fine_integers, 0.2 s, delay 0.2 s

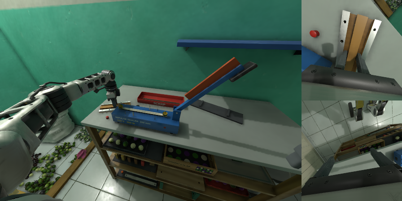R 319 -251 221, 0 0 -100, 0 100 0, 110. L 540 465 17, 0 0 -100, 84 54 0, 29. Base. Camera 122 34 426, 77 32 -56, 38 -93 0
31892,-25058,22094,-36,31385,14,11000,53970,46487,1683,15044,27567,-7,2878,0,0,0

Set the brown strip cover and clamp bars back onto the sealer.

31896,-25058,22094,-35,31385,14,11000,53949,46546,2182,15044,27571,-8,1639,20,-11,-2
